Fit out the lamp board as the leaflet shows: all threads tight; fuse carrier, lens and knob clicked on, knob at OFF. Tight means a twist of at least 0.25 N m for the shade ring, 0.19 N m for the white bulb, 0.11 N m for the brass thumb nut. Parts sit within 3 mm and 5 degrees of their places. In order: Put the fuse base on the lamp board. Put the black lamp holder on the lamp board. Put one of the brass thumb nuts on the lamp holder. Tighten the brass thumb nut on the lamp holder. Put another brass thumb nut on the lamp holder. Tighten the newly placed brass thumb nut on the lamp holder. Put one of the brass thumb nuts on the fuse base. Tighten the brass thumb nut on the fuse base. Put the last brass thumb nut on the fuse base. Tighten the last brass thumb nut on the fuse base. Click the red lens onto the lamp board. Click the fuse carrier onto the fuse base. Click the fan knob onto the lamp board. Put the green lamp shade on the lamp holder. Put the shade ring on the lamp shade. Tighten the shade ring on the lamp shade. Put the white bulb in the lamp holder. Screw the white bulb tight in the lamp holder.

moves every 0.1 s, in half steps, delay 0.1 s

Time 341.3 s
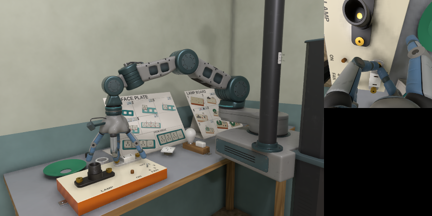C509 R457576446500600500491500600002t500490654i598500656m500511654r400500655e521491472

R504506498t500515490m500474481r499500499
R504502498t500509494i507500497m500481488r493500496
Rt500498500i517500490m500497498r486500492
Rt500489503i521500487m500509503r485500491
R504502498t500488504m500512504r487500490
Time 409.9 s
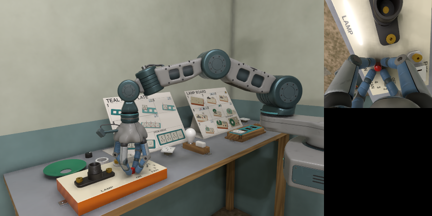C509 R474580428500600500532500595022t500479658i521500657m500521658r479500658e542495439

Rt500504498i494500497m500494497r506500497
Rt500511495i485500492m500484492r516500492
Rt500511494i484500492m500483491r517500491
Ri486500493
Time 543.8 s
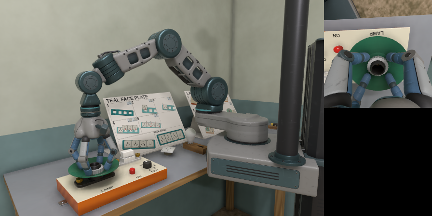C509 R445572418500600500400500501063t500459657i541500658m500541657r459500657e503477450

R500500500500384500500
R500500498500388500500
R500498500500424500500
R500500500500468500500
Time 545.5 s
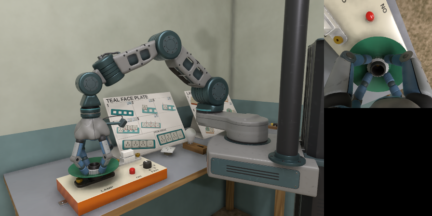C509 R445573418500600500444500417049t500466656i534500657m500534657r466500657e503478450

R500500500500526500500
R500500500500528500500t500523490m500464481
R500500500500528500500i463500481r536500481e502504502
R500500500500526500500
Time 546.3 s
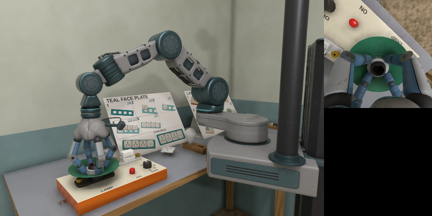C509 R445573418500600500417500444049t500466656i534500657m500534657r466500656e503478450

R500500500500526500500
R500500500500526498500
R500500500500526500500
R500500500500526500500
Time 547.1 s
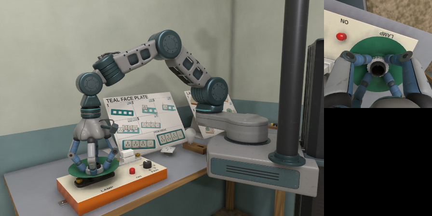C509 R445573418500600500402500480049t500466656i534500657m500534657r466500656e503478450

R500500500500528498500
R500500500500526500500
R500500500500526500500
R500500500500526500500e502504502
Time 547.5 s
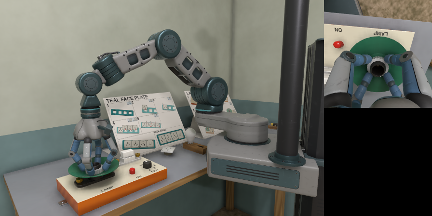C509 R445573418500600500400500500049t500466656i534500657m500534657r466500656e503477450

R500500500500526500500
R500500500500526500500
R500500500500526498500
R500500500500526500500
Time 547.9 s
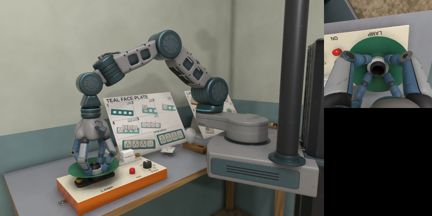C509 R445573418500600500402500520049t500466656i534500657m500534657r466500656e503478450

R500500500500528500500
R500498500500528500500
R500500500500526498500
R500500500500526500500
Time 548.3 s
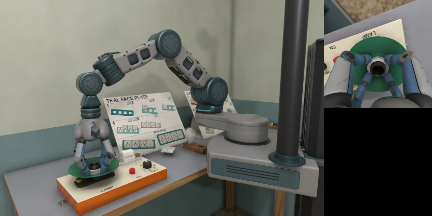C509 R445573418500600500408500539049t500466656i534500657m500534657r466500656e503477450

R500500500500526500500
R500498500500526500500
R500498500500526498500
R500500502500528500500
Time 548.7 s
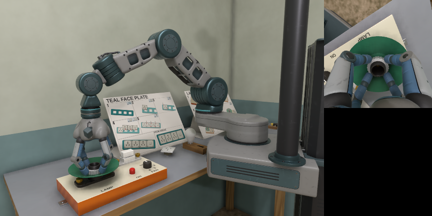C509 R445573418500600500416500554049t500466656i534500657m500534657r466500656e503477450

R500500502500528500500
R500498502500526500500
R500500500500526498500
R500500500500526500500e500508502
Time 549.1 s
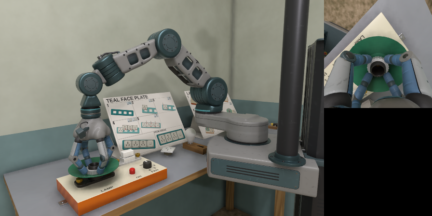C509 R445573418500600500430500572049t500466656i534500657m500534657r466500656e503477450

R500498502500526500500
R500498502500528500500
R500500502500528500500
R500498502498526500500
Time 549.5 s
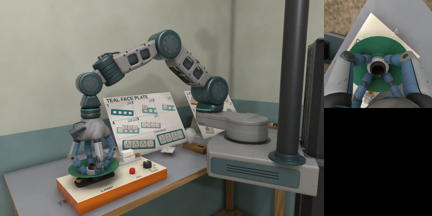C509 R445573418500600500446500584049t500466656i534500657m500534657r466500656e503478450

R500498502498518500500
R500500500500512500500
R500498500500510500500
R500498500500508498500
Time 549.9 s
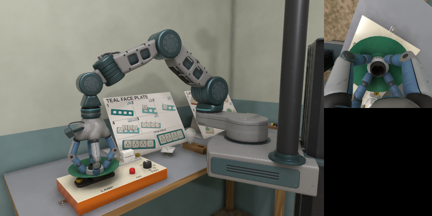C509 R445573418500600500458500591049t500466656i534500657m500534657r466500656e503477450

R500500502500508498500
R500500502500510500500
R500498502500510500500
R500498502500508500500
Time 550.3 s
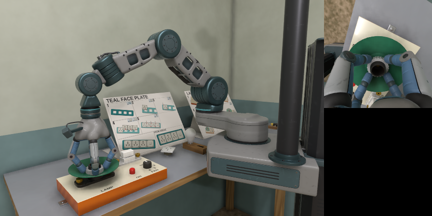C509 R445573418500600500465500594049t500466656i534500657m500534657r466500656e502477450

R500500502500508500500
R500498502500510500500
R500498502500510500500
R500498502500510500500
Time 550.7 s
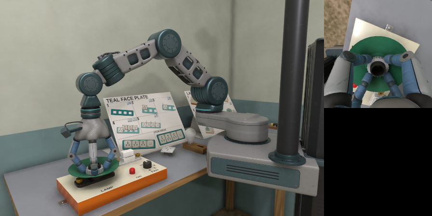C509 R445573418500600500471500596049t500466656i534500657m500534657r466500656e503477450

R500498500498516500500
R500498500498522500500
R500498500500516500500
hold
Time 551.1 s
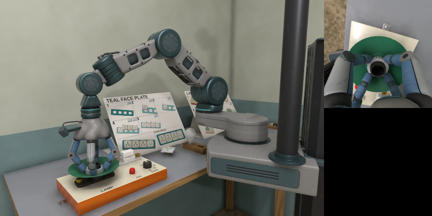C509 R445573418500600500482500598049t500466656i534500657m500534657r466500656e503477450

hold
R500498502500506500500
R500498502500512500500
R500498502500514500500
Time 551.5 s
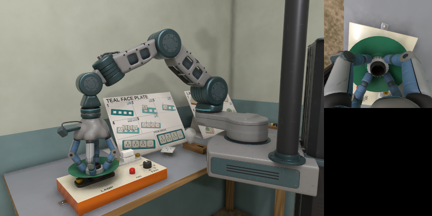C509 R445573418500600500486500599049t500466656i534500657m500534657r466500656e503477450

R500498502498514500500
R500498500498514500500
R500498500500514500500
R500498500500514500500
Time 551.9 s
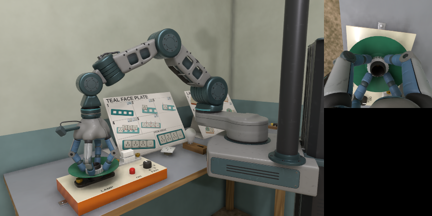C509 R445573418500600500495500600049t500466656i534500657m500534657r466500656e503477450

R500498500500514500500
R500498502500514500500
R500498502500514500500
R500498502498514500500
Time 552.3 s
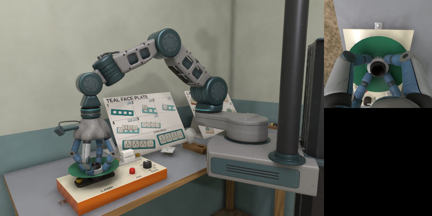C509 R445573418500600500506500600049t500466656i534500657m500534657r466500656e502477449

R500500500500500500500
hold
hold
hold
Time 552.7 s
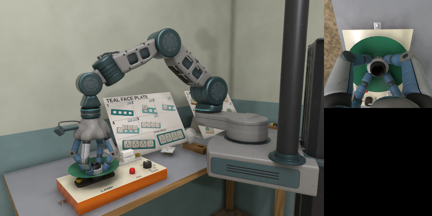C509 R445573418500600501507499600049t500466656i534500657m500534657r466500656e502477449

hold
R500500500500506500500
R500500500500510500500
R500500500500508500500t500522490
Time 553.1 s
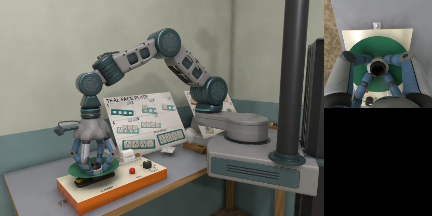C509 R445573418500600501510499600049t500466656i534500657m500534657r466500656e502477449

hold
hold
R500500500500500500500t500511496i481500492m500481492r519500492
R500500500500494500500t500500501i499500500m500499500r500500501
Rt500498500i502500500m500502500r498500500
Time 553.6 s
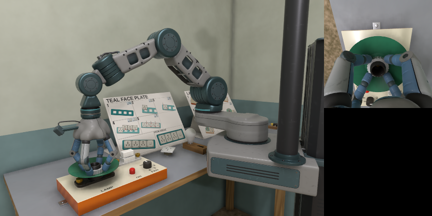C509 R445573418500600501510499600049t500466656i534500657m500534657r466500656e502477449

R500500500t500496500i504500500m500504500r496500500
R500496500
R500492500
Ri502500500m500502500r498500500
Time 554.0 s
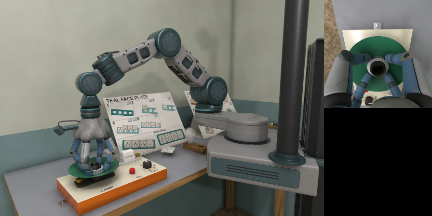C509 R445573418500600501508499600056t500462656i537500657m500537657r463500657e502476449

Rt500499500i502500500m500502500r498500500
Rt500498501m500502501r498500501
Ri502500501r498500501
R502496502t500495501i505500501m500505501r495500501
R504486504m500504500r496500500
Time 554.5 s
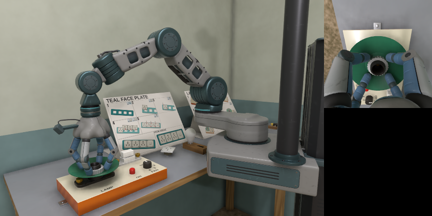C509 R445572418500600501508499600062t500460657i540500657m500540657r460500657e503476449

R511474509498500502500
R535466529497496512500
R564462552497490526500m500501500
R580468574498484542500
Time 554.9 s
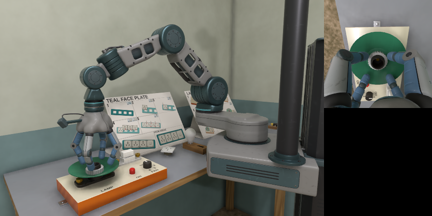C509 R448568421496600500507501600069t500456658i544500658m500544658r456500657e508472453

R580476590502480554500
R573484599510478553500
R569486605517478545500
R561488608525480526500
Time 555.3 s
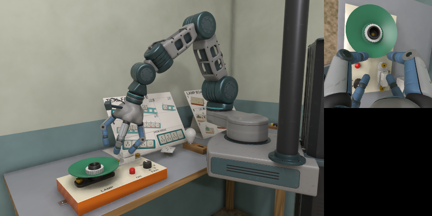C509 R464562439461592498493499600070t500456658i544500658m500544658r456500657e539459468

R558488611529480505500
R556488609530480495500
R554486609531478491500
R556486609531478487500e565496525
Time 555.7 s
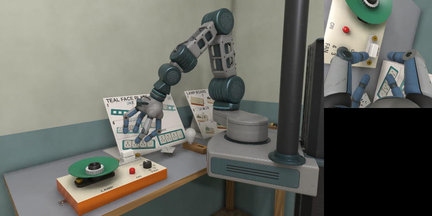C509 R477559462451587508478479595070t500456658i544500658m500544658r456500657e557454479

R554488609531480485500e564498519
R559488608529480485500e562498514
R563488604528478481500e563498510
R572488597524478477500e563498504
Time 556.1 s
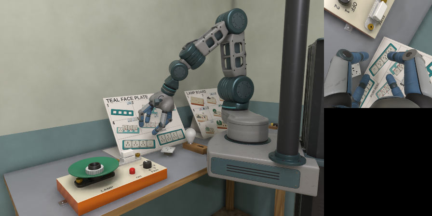C509 R489556486457588520460462583070t500456658i544500658m500544658r456500657e572453484

R583490588515478472500e561498502
R592492577500478462500e550498501
R600494568487478453500
R605496560475480452500
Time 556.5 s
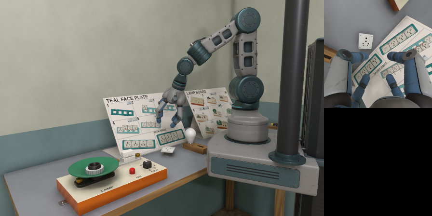C509 R507554505472593523439465571070t500456658i544500658m500544658r456500657e585453484

R604498554472482459500
R589498541477484472500
R563500528484490486500
R534500515
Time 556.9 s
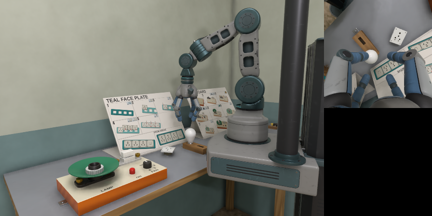C509 R529553516497600503423496564070t500456658i544500658m500544658r456500657e588453485

R511500507498500496500
R500500500500500498500
hold
R500504500
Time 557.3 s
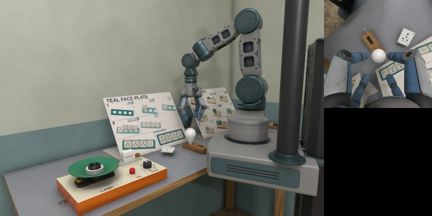C509 R534553517500600500422500563070t500456658i544500658m500544658r456500657e588453485

R498526500
R496550498
R496562498
R498562500
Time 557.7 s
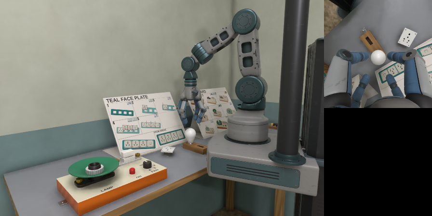C509 R534559517500600500422500563070t500456658i544500658m500544658r456500657e585454487

R500554500
R500544500
R502534500
R502526500
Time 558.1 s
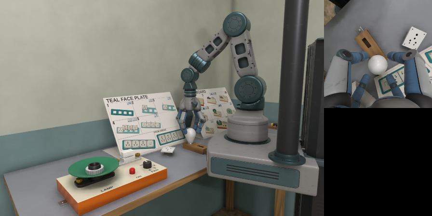C509 R533570517500600500422500563070t500456658i544500658m500544658r456500657e578455491

R500516500500498500500
hold
hold
hold
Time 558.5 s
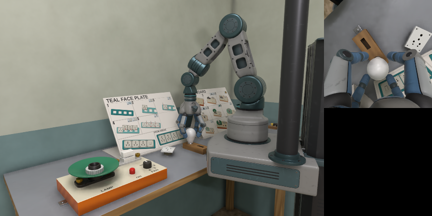C509 R533574517500600500422500562070t500456658i544500658m500544658r456500657e575456493

Rt500506500i494500500m500494500r506500500
Rt500511500m500489500r511500500
Rt500505500i494500500m500495500
Rt500505500i494500500m500495500r505500500
Ri498500500r501500500
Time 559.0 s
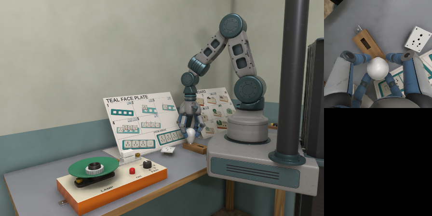C509 R533574517500600500422500562054t500464658i539500658m500537658r464500657e575456492

Rt500505498i494500498m500493498r504500498
Rt500507497i490500496m500489496r510500496
Rt500508497i487500495m500487495r511500496
Ri489500496m500488496
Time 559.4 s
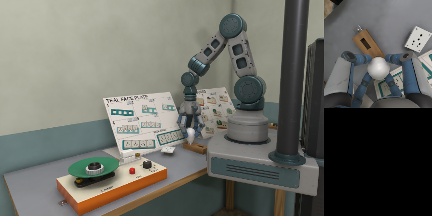C509 R533574517500600500422500562050t500466657i536500657m500535657r467500657e575456492

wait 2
R500492500
R500484500
R500468500
R496452498
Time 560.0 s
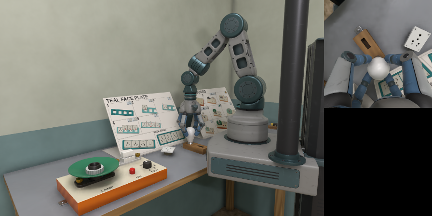C509 R533573517500600500422500562050t500466657i535500657m500535657r467500656e576455492

R475444491502496502500
R448444483504488504500
R427462475515472509500
R415480471526456515500
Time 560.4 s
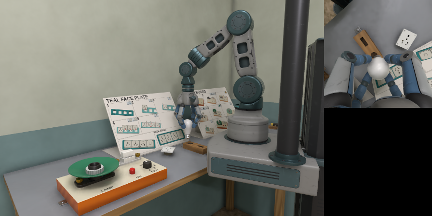C509 R528562516498600502419498559050t500466657i535500657m500535657r467500656e581454488

R419492470532450521500
R427498471535450525500
R435500471537448524500e498504484
R438498466536448522500
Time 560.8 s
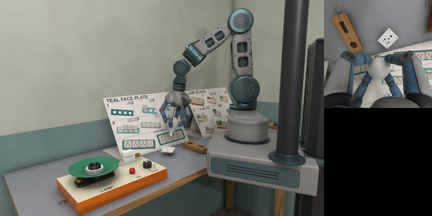C509 R510559510481596520406476526050t500466657i535500657m500535657r467500656e579453486

R439496458532446517500
R437496454527442507500
R441494450524440498500
R448490443521440492500
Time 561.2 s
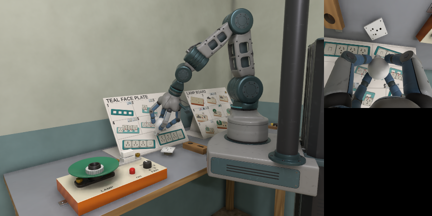C509 R496558502460587529409465480050t500466657i535500657m500535657r467500656e575454483

R453488438519438490500
R459488436519438490500
R465488435521440492500
R467486433521440492500
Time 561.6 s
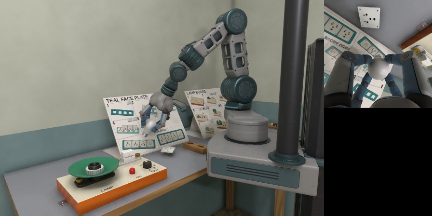C509 R486556489454586523426477436050t500466657i535500657m500535657r467500656e569454483

R467486435521440492500
R467486435523440492500
R469488435523440494500
R469488433524438496500
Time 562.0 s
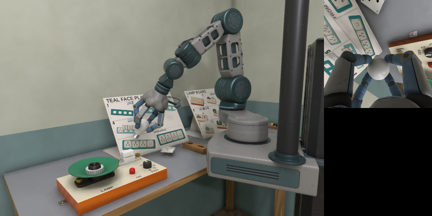C509 R479553477451586516456492411050t500466657i535500657m500535657r467500656e564454482

R467486435524438496500
R465486435524440498500
R465488433524440498500
R465488431524440500500
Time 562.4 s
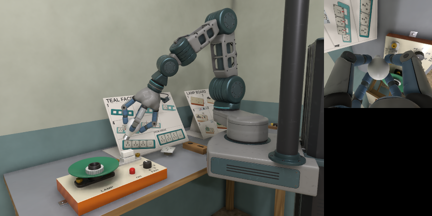C509 R471550461449585508506513401050t500466657i535500657m500535657r467500656e558454480

R463488429524440498500
R461490430523440494500
R457490432522444484500
R457492434519446474500
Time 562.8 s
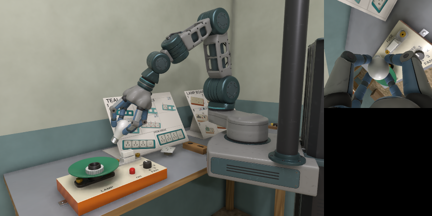C509 R463548445450586500548529417050t500466657i535500657m500535657r467500656e549455475

R455492436516448464500
R455492436516450460500
R453494434514452458500
R453496433512454459500
